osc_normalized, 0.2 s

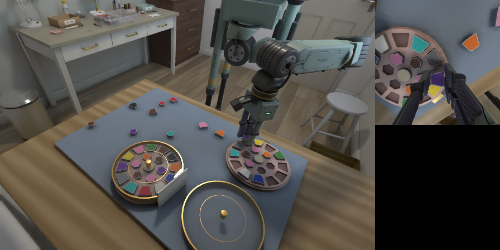R 583 161 843, 1 0 -100, -74 -68 0, 24. Base. Camera 1068 176 1257, -68 -32 -66, -47 88 7

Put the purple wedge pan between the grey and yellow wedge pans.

[-0.004, -0.002, -0.058, 0.000, 0.000, 0.000, 0.69, 0.000, 0.000, 0.000]
